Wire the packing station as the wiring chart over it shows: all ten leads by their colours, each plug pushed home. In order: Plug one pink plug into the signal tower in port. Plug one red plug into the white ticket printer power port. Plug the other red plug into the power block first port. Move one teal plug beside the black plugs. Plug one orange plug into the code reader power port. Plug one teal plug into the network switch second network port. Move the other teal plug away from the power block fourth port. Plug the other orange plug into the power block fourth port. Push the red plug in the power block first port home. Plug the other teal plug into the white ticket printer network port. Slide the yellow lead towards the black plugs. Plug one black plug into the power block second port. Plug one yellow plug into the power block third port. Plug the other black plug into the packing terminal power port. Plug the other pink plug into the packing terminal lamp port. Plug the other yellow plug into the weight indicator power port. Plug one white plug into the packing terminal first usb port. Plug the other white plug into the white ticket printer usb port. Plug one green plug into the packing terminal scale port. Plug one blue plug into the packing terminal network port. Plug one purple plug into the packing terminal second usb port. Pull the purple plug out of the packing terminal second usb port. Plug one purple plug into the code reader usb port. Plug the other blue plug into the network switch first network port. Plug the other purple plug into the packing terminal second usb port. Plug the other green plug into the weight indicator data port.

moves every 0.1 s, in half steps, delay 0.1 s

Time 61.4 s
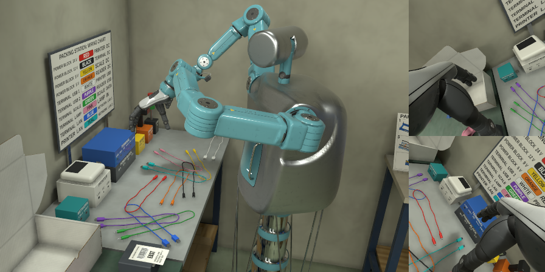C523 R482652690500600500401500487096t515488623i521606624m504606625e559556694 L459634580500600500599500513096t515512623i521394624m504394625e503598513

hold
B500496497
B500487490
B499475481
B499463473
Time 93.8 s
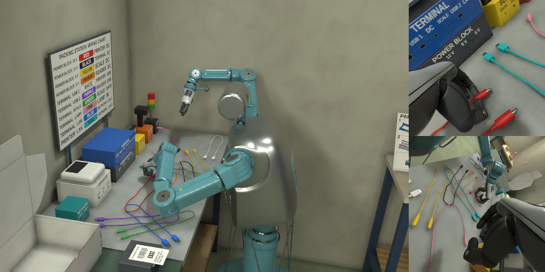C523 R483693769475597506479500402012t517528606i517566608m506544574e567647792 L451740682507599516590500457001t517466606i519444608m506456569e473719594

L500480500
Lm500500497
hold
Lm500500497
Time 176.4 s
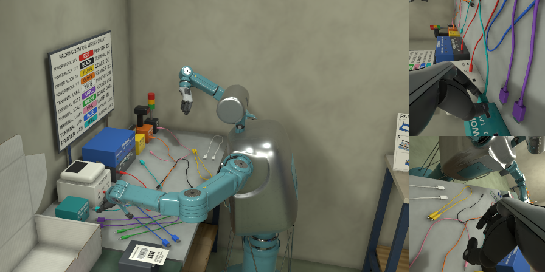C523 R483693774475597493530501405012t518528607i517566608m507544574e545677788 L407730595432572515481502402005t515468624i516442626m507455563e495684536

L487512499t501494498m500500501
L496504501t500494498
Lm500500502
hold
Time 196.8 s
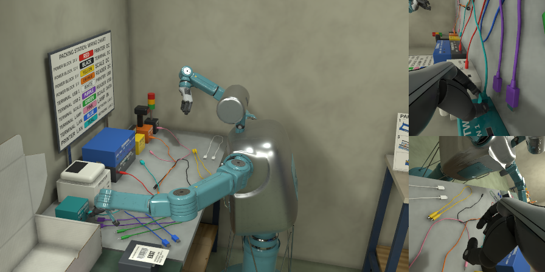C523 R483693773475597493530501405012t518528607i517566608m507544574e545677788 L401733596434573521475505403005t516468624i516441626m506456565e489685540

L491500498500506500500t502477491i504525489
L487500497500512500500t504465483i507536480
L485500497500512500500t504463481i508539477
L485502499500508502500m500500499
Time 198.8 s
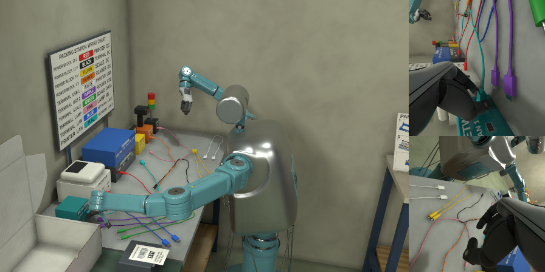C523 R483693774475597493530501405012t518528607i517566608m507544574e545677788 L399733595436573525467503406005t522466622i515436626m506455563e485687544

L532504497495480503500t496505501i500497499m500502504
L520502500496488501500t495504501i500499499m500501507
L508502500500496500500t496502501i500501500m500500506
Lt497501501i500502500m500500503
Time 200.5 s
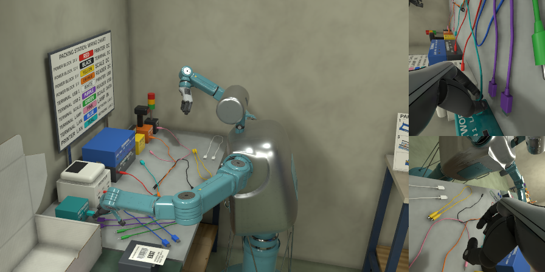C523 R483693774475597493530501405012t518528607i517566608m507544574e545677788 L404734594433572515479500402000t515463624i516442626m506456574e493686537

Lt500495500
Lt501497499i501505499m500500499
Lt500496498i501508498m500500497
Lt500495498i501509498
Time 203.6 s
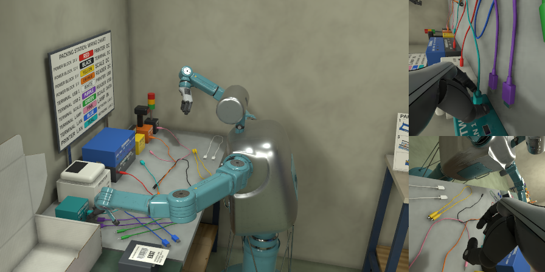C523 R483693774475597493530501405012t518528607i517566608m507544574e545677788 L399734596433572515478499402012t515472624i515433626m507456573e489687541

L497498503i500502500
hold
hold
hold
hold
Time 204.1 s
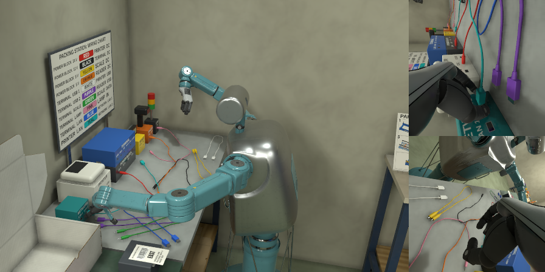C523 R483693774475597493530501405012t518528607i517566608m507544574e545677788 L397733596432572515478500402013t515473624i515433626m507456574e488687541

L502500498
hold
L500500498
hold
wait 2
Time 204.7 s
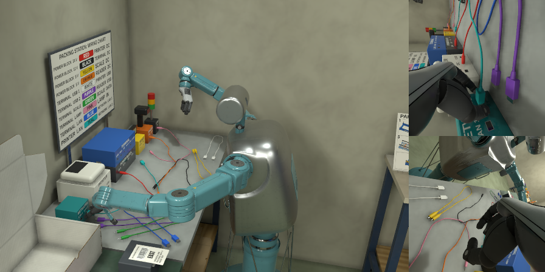C523 R483693774475597493530501405012t518528607i517566608m507544574e545677788 L397733596432572515478500402013t515473624i515433626m507456574e488687541

Lt500496500i501506500
hold
Lt500496500i500504500
Lt500496500i500500499
hold
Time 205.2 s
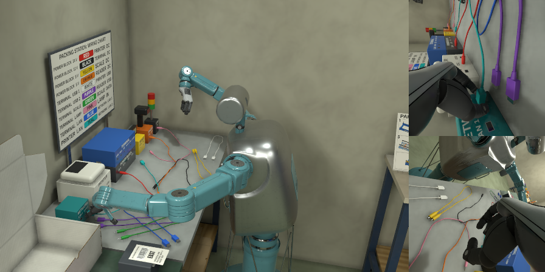C523 R483693774475597493530501405012t518528607i517566608m507544574e545677788 L397733596432572515478500402008t515469624i515436626m507456574e488687541

Lt500496500
L500500500t500496500
Lt500496500i500499500
Lt500500499i500501500
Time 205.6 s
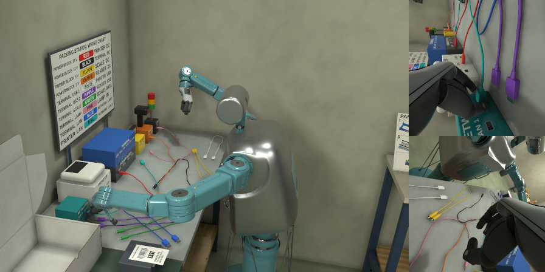C523 R483693773475597493530501405012t518528607i517566608m507544574e545677788 L397733596432572515478500402004t515465624i515435625m507456574e488687541

Lt500496499i500506499m500500499
Lt501492497i502512497m500500497
Lt501489496i502513496
Lt501489496m500500497
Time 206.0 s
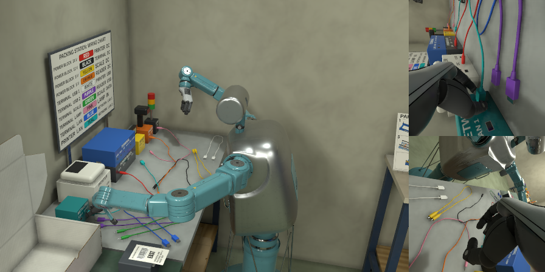C523 R483693774475597493530501405012t518528607i517566608m507544574e545677788 L397733596432572515478500402003t515464624i516437625m507456571e488687541

Lt501488496m500500497
Lm500500497
Lm500500497
hold
Lt502479492i503521492m500500497
L500502498500504500500t504467484i506533484m500500497
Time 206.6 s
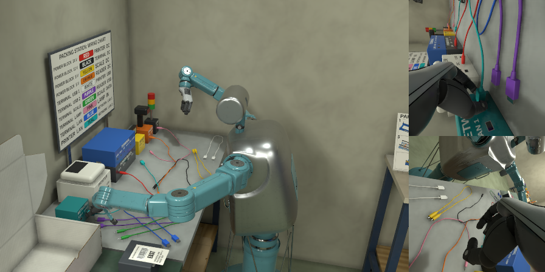C523 R483693774475597493530501405012t518528607i517566608m507544574e545677788 L397733596432572515478500402002t515464624i516437625m507456567e488687541

L497502497500508500500t505464481i508536481
L493502497m500499498
L492500500500504500500
L488500501500504500500
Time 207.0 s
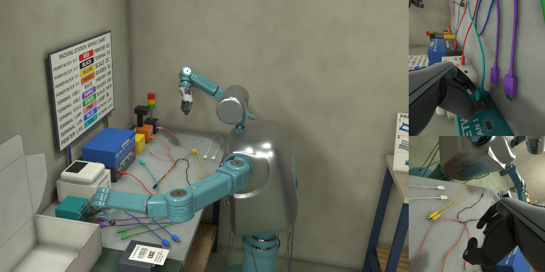C523 R483693773475596493530501405012t518528607i517566608m507544574e545677788 L397734595433572518474500403001t516462623i515437625m507455564e486688542

L484500502500504500500m500500499
L482500500500504500500
L480502500500504502500
L478502501500504502500
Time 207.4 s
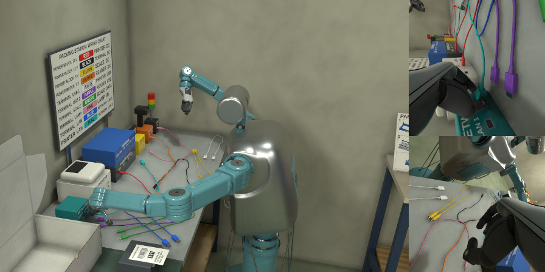C523 R484693773475596493530501405012t518528607i517566608m507544574e545677788 L396734595435573520470500405000t518461623i515437625m507455563e485688544

L474502502500504502500
L470502503
L496504501500500500500
L498504500500496502500
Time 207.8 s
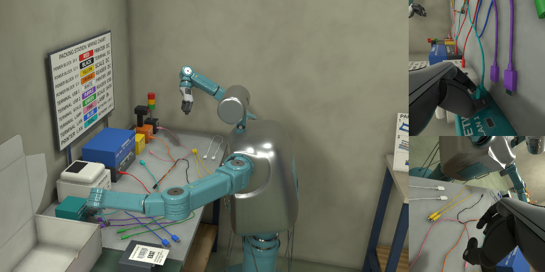C523 R484693773474596493530501405012t518528607i517566608m507544574e545677788 L396733595436574523467500406000t519461623i515436625m507455563e483689546

hold
hold
L492502502
hold
Lt502470485i506532485
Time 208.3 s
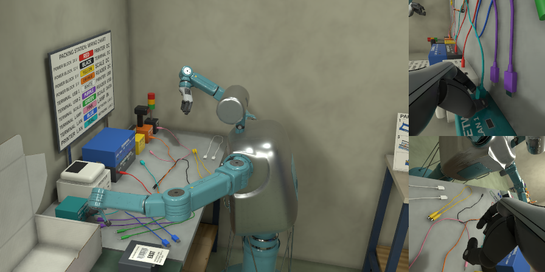C523 R483693774475596493530501405012t518528607i517566608m507544574e545677788 L396734595436573522468500405000t518461623i515437625m507455563e484689545

L496502501500498502500t500487495i502514495
L500502500t500501500i500499500
Lt500501500
Lt500502500i500499500
L504500501500496500500t500502500i500499500
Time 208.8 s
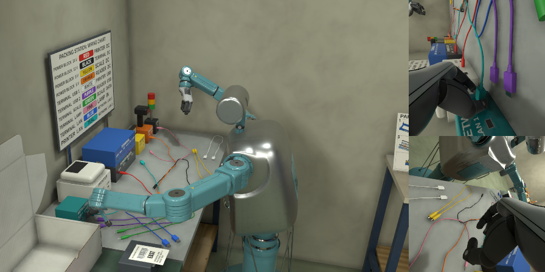C523 R483693774475597493530501405012t518528607i517566608m507544574e545677788 L397734595435573521469500405003t518463623i515434625m507455563e485689544

L511500502500490502500t500504500i500497500
L515498501500486500500
L515496501500486500500t500503500i500499500m500500501
L511498502500490500500t499505501i500501500m500501505
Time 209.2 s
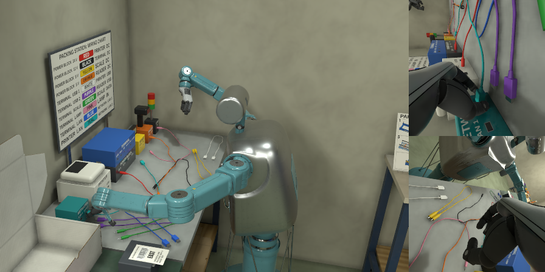C523 R483693773475597493530501405012t518528607i517566608m507544574e545677788 L398734595433573517475500403008t518466623i515431625m507455563e488688541

Lt498505501i500502500m500501506
Lt498505501m499500506
Lm499499504
Lt499499500i500502500m499500506
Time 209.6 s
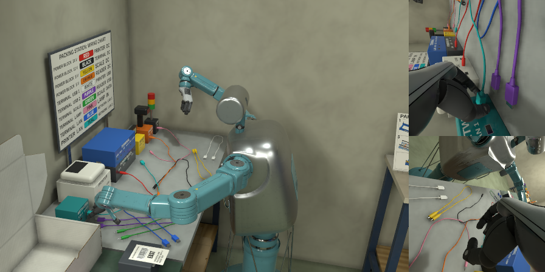C523 R483693774475597493530501405012t518528607i517566608m507544574e545677788 L400733595433573514479500402012t516471624i515432625m507456568e490688540

Lt499495500i500505500
hold
Lt499496500i500505500m500500501
Lt500496500i500501500
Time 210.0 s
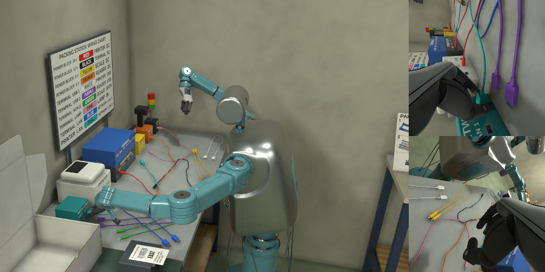C523 R483693774475597493530501405012t518528607i517566608m507544574e545677788 L400733596433573514479500402007t515468624i515436626m506456574e490688540

Lt500496500
Lt500496500
Lt500497499i501507498
Lt501493498i502512497m500500497
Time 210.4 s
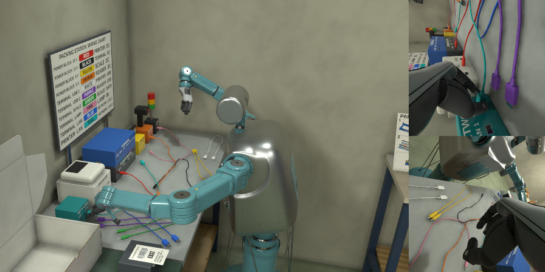C523 R483693773475597493530501405012t518528607i517566608m507544574e545677788 L400733595433573514479500402004t515465625i515436626m506456574e490688540

Lt501489496i502516495
Lm500500497
Lt501487496i502514496m500500497
Lm500500497
Lm500500497
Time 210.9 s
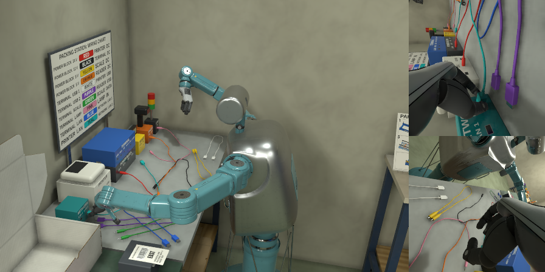C523 R483693774475597493530501405012t518528607i517566608m507544574e545677788 L400733596433573514479500402003t515465624i515439625m506456571e489688540

hold
Lt502485495i503515495m500500497
L500500498t503474489i505526489m500500497
L500498498500502500500t505462480i507537479m500500497
L495498497500504500500m500500497
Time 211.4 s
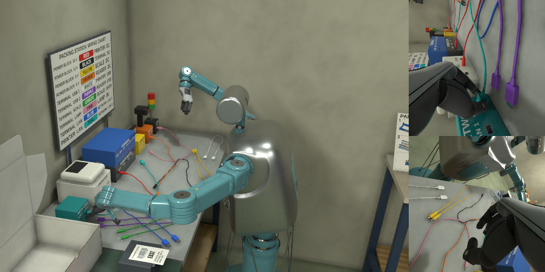C523 R483693774475597493530501405012t518528607i517566608m507544574e545677788 L400733596433573514479500402003t515465624i516439626m506456566e490688540

L491500498500506500500t505462479i508538478m500499498
L490500500m500499498
L486500501500504502500t505463480
L482500500500504502500
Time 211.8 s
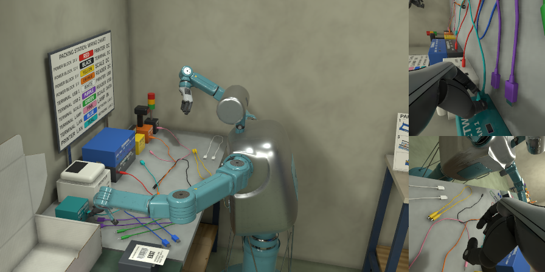C523 R483693773475596493530501405012t518528607i517566608m507544574e545677788 L399733595434573517475500403002t516464624i516439625m506455563e488688541

L480500500500504502500
L478500501498504502500
L475500499498504502500
L477500499
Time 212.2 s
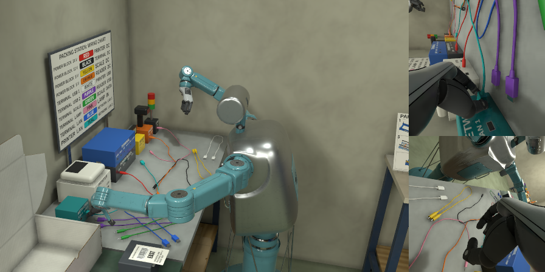C523 R484693773475596493530501405012t518528607i517566608m507544574e545677788 L398733596434573520471500404002t517463624i516439625m506455563e486689543

L475502499500502502500
L477502499
hold
L480502500
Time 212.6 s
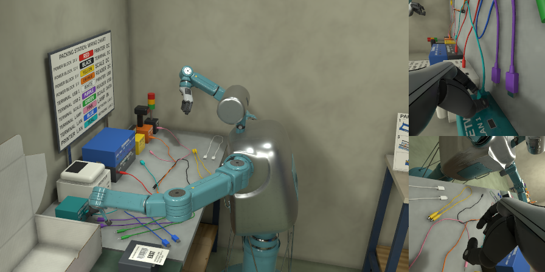C523 R484693773475596493530501405012t518528607i517566608m507544574e545677788 L397733595435573522468500405001t520462623i516438626m506455563e485689544

hold
Lt500470485i506535483
L484502502t500487495i502516495
L488502501t500501500i500499500
L494502501
L500502500t499502500i500500499
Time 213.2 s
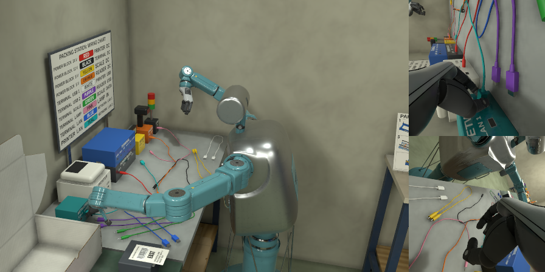C523 R484693773475596493530501405012t518528607i517566608m507544574e545677788 L396733595435573521469499405002t521462623i516436626m506455563e485689544

L504492499t499502500i500499500
L506480499t499505500i500497500m500500501
L510458500t497510501i500494500m500501505e508478492
L514444499t496509501m500501506
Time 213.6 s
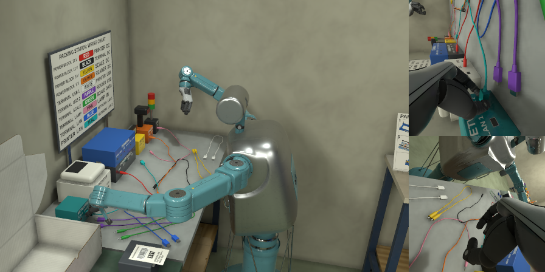C523 R483693774475597493530501405012t518528607i517566608m507544574e545677788 L397731595434572521469499405007t520466623i516434626m506455563e486688543

L519456502500496498500t496506501i499499500m500500506
L524482505499490494500m500500506
L538498514498482490500m500500502
L556500522497474486500m500500502
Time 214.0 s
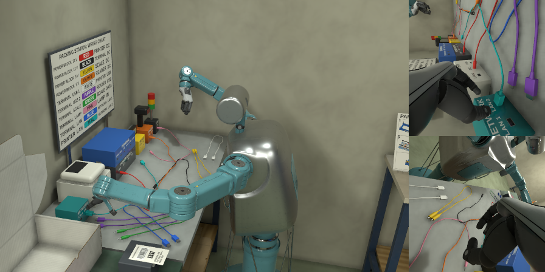C523 R483693773475597493530501405012t518528607i517566608m507544574e545677788 L402723596435574517474499403017t516475625i515430626m506456571e491684539

L568498528498470484500t499500500m500500502
L570498529500466484500
L569500532502466481500m500500502
L562500537502466481500
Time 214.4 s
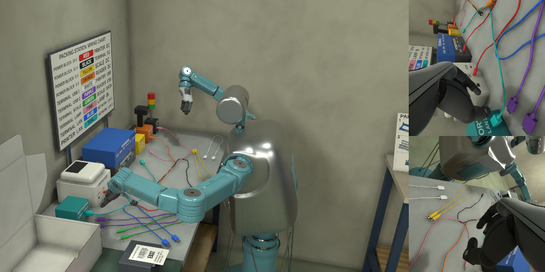C523 R483693774475597493530501405012t518528607i517566608m507544574e545677788 L414723600440580503494499400017t515475625i515431626m506456573e497682534

L550500548502464481500e493480506
L536500562504464483500
L526498572504464483500
L521502575506464480500
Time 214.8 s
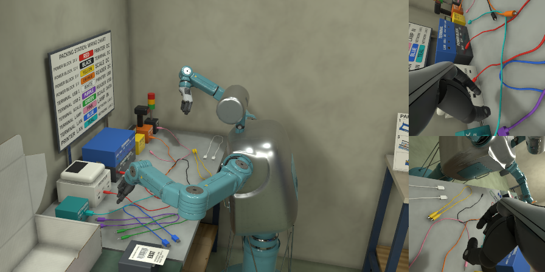C523 R483693773475597493530501405012t518528607i517566608m507544574e545677788 L425723610452587491519500402017t515475625i515431626m506456574e497679535

L517500578508464482500
L519500578509466484500e447466557
L517500578509466484500
L517500576511464483500
